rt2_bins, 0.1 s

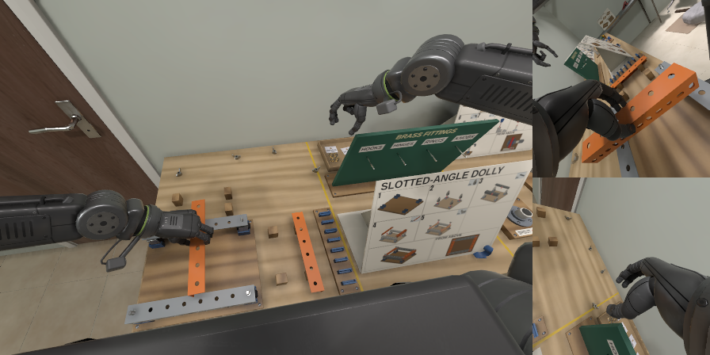R 491 -262 310, 0 0 -100, 86 50 0, 40, tips 12 13 104, 20 66 106, 5 66 105, -8 34 55, -18 32 50. L 307 130 158, 1 -10 -99, -1 99 -10, 31, tips 14 -17 104, 20 -60 105, 6 -60 105, -9 -36 47, -18 -35 43. Base. Head -9 54. Camera 126 -11 644, 57 -9 -81, -15 -99 0

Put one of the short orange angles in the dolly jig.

0 128 128 128 128 128 128 127 128 128 128 128 128 128 128 128 128 128 128 128 128 128 128 125 145 128 128 128 128 205 128 128 128 128 128 128 128 128 128 128 128 128 128 128 128 128 128 128 128 128
